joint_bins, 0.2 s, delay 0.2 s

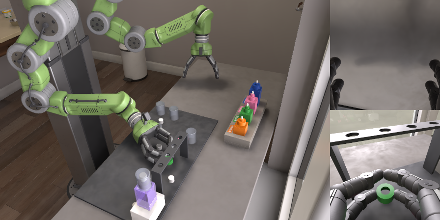R joints -13 -48 28 111 105 54 -36, 441 -274 798, 82 -45 -34, -48 -88 0, 0, tips 18 -9 143, 18 5 142, -18 20 146, -18 -19 146. L joints 13 -34 81 67 128 151 -61, 427 233 818, 3 -17 -99, 99 17 0, 126, tips 18 74 147, 18 -74 147, -18 -74 147, -18 74 147. Torso joints 616. Base. Camera 687 -863 1453, -31 74 -59, 94 34 -6

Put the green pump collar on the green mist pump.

128 128 128 128 128 128 128 0 128 128 128 128 128 128 128 128 128 128 128 128 128 128 128 128 128 128 128 255 128 128 128 128 128 128 128 128 128 128 128 128 128 128 128 128
